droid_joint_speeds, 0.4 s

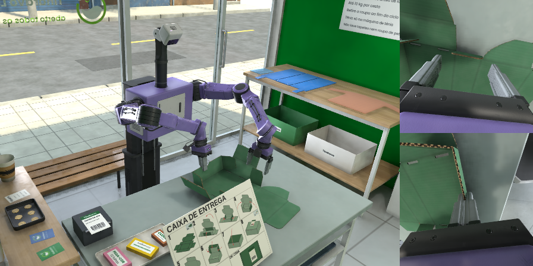R joints 113 22 62 123 -75 -77 31, 393 -29 64, 24 0 -97, -97 -1 -24, 3. L joints 103 17 64 60 -34 -98 -23, 605 128 98, -10 0 -100, 100 0 -10, 92. Torso joints 764. Base. Camera 1353 -1212 1001, -58 69 -44, 75 66 5

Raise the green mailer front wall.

[0.00, 0.00, 0.00, 0.01, -0.01, 0.00, 0.01, 1.00, -0.12, 0.09, 0.02, 0.14, -0.18, 0.18, 0.01, 0.02, 0.002, 0.000, 0.000, 0.000]
